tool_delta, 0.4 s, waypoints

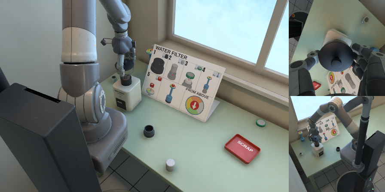R -127 739 1032, 0 100 0, 17 0 98, 93, tips 0 -61 176, 30 55 178, 0 55 178, -30 55 178. Base. Camera 993, -2 68 74, 100 4 0

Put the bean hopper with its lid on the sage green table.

R500500500500500500501t500499500i500492500m500500500r500492500 B500500500
